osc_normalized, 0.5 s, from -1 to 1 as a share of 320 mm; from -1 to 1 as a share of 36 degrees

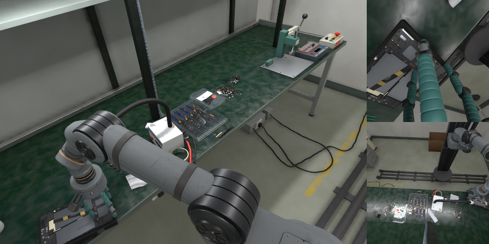R 653 188 39, 0 0 -100, -25 -97 0, 82. Base. Camera 74 211 820, 61 -46 -65, -66 -75 -9

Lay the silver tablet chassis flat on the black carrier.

[0.000, 0.000, -0.004, -0.026, 0.009, 0.000, -0.49, 0.000, 0.000, 0.000]
